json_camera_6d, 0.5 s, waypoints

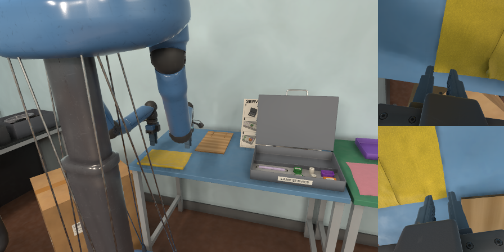R -4 112 1389, 4 95 30, 30 -29 91, 25. L -216 102 1454, 4 95 30, -30 29 -91, 25. Base. Camera 647, -6 -93 -35
{"right": {"position": [-0.004, 0.112, 1.389], "rotation": [-0.954, -0.049, 0.296, 0.297, -0.295, 0.908], "gripper": 0.025}, "left": {"position": [-0.216, 0.102, 1.454], "rotation": [0.955, 0.054, -0.292, -0.295, 0.292, -0.910], "gripper": 0.025}, "base": [0.000, 0.000, 0.000]}

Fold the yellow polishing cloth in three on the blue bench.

{"right": {"position": [-0.003, 0.153, 1.405], "rotation": [-0.954, -0.049, 0.296, 0.297, -0.294, 0.909], "gripper": 0.025}, "left": {"position": [-0.212, 0.141, 1.470], "rotation": [0.955, 0.054, -0.292, -0.295, 0.293, -0.909], "gripper": 0.025}, "base": [0.000, 0.000, 0.000]}
